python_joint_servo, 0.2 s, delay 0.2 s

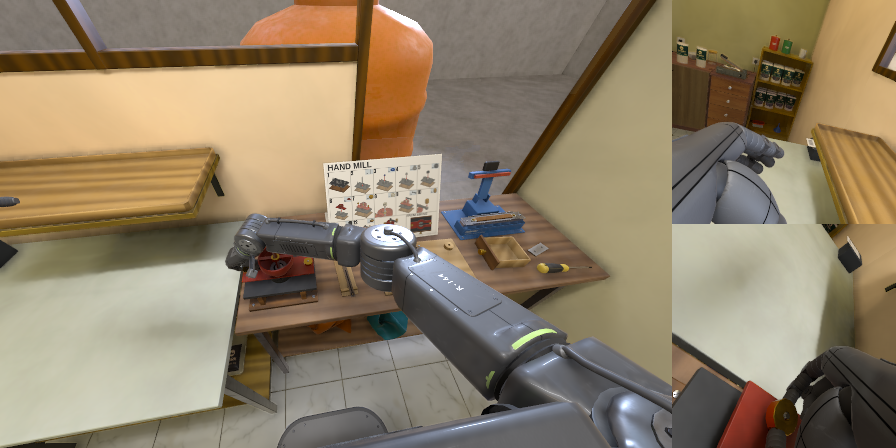R joints 68 -9 -89 57 66 -50 -12, 524 186 107, 14 -16 -98, 23 97 -12, 9, tips 14 23 91, 15 52 91, 5 37 54, -8 33 49, -18 33 44. L joints 13 142 -4 142 -111 78 6, 398 421 481, 79 25 -56, 30 -95 0, 81, tips 13 10 103, 18 -89 104, 3 -89 105, -11 -90 102, -24 -88 86. Torso joints 776. Base. Head -9 46. Camera 132 -11 668, 69 -10 -72, -15 -99 0
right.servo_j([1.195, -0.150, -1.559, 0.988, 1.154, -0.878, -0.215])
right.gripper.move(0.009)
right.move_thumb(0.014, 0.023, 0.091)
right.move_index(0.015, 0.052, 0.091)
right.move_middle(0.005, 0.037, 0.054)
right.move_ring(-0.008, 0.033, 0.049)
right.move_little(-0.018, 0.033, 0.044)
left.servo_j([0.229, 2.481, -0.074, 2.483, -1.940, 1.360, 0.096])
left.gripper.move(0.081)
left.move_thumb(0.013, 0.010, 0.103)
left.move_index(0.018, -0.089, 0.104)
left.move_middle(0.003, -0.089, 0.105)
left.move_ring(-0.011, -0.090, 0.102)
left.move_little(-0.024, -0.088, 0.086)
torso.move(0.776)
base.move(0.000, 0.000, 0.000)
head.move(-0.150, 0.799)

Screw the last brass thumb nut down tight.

right.servo_j([1.198, -0.160, -1.577, 1.011, 1.032, -0.906, 0.038])
right.gripper.move(0.000)
right.move_thumb(0.018, 0.048, 0.075)
right.move_index(0.020, 0.029, 0.074)
right.move_middle(0.005, 0.038, 0.052)
right.move_ring(-0.008, 0.034, 0.047)
right.move_little(-0.018, 0.034, 0.044)
left.servo_j([0.228, 2.481, -0.075, 2.482, -1.941, 1.359, 0.095])
